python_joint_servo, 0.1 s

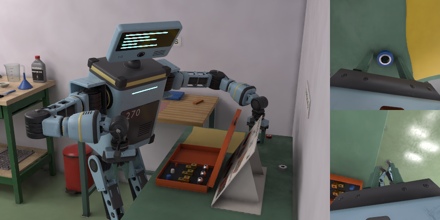R joints 105 78 -89 122 90 -89 -101, 378 -378 1006, 0 1 -100, -57 -82 -1, 31. L joints 88 73 -86 81 87 -76 93, 452 549 897, 0 -1 -100, -100 9 0, 65. Torso joints 478. Base. Camera 1430 -1284 1739, -64 70 -32, 74 67 0
right.servo_j([1.839, 1.354, -1.560, 2.121, 1.563, -1.559, -1.762])
right.gripper.move(0.031)
left.servo_j([1.542, 1.282, -1.501, 1.418, 1.526, -1.321, 1.621])
left.gripper.move(0.065)
torso.move(0.478)
base.move(0.000, 0.000, 0.000)

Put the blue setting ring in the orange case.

left.servo_j([1.542, 1.286, -1.501, 1.423, 1.526, -1.321, 1.622])
left.gripper.move(0.035)
